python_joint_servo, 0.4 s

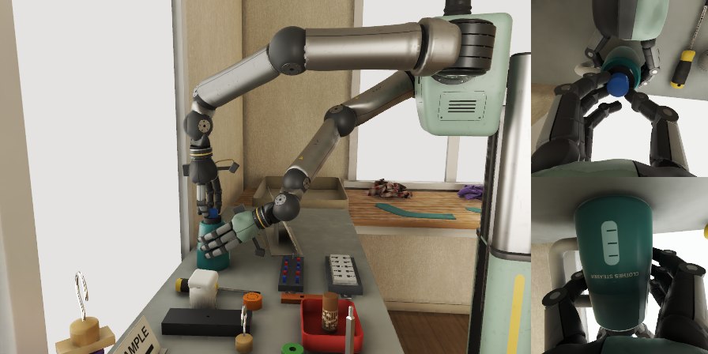R joints 63 -19 -124 46 -12 -55 39, 665 198 71, 88 14 -45, -15 99 0, 72, tips 0 -47 145, 23 46 146, 0 42 147, -23 35 146. L joints 93 16 -121 50 -66 27 48, 671 201 159, -4 -9 -99, -17 98 -8, 18, tips 0 15 143, 23 -21 147, 0 -21 146, -23 -2 141. Torso joints 889. Base. Camera 224 1163 436, 28 -95 -17, -96 -28 0
right.servo_j([1.107, -0.331, -2.168, 0.809, -0.202, -0.958, 0.688])
right.gripper.move(0.072)
right.move_thumb(0.000, -0.047, 0.145)
right.move_index(0.023, 0.046, 0.146)
right.move_middle(0.000, 0.042, 0.147)
right.move_ring(-0.023, 0.035, 0.146)
left.servo_j([1.623, 0.279, -2.117, 0.878, -1.149, 0.470, 0.843])
left.gripper.move(0.018)
left.move_thumb(0.000, 0.015, 0.143)
left.move_index(0.023, -0.021, 0.147)
left.move_middle(0.000, -0.021, 0.146)
left.move_ring(-0.023, -0.002, 0.141)
torso.move(0.889)
base.move(0.000, 0.000, 0.000)

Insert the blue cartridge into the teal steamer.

right.servo_j([1.106, -0.337, -2.168, 0.807, -0.206, -0.964, 0.686])
right.gripper.move(0.057)
right.move_thumb(0.000, -0.006, 0.135)
right.move_index(0.023, 0.018, 0.142)
right.move_middle(0.000, 0.017, 0.142)
right.move_ring(-0.023, 0.019, 0.143)
left.servo_j([1.662, 0.328, -2.090, 0.974, -1.173, 0.422, 0.870])
left.gripper.move(0.031)
left.move_thumb(0.000, 0.025, 0.144)
left.move_index(0.023, -0.027, 0.147)
left.move_middle(0.000, -0.028, 0.146)
left.move_ring(-0.023, -0.015, 0.144)
